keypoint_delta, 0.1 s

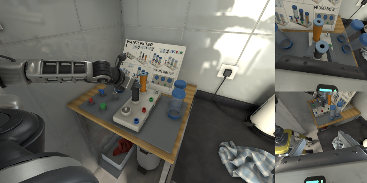R 371 131 51, -58 59 56, 65 -7 76, 110. L -9 303 487, 54 61 58, 73 0 -68, 37. Base. Head 41 35. Camera 1309, 0 58 82, 100 0 0

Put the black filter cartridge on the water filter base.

R500500500 L500500500514500487486500514 B500500500
